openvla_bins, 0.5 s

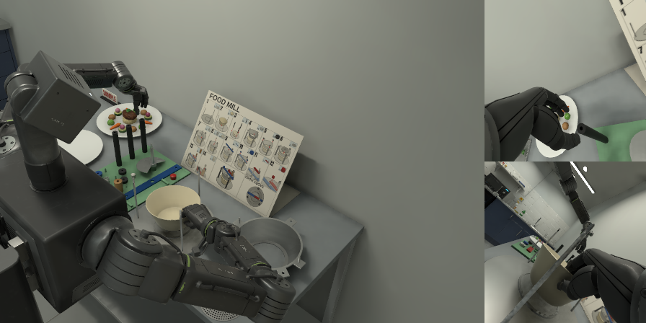R -171 179 1370, -44 30 85, -45 -89 8, 0, tips 13 36 103, 19 45 105, 5 45 105, -9 36 47, -18 35 42. L -367 -192 1648, -5 80 60, -28 57 -78, 39, tips 13 -14 105, 18 -65 105, 3 -66 105, -10 -66 102, -23 -68 92. Base. Camera 1063, 5 -80 -60

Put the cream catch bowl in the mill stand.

126 135 131 133 130 126 0 128 128 128 128 128 128 128 128 128 128 128 128 128 128 128 128 128 128 128 128 128 124 128 128 128 128 128 128 128 128 128 128 128 128 128 128 128 128 128 128
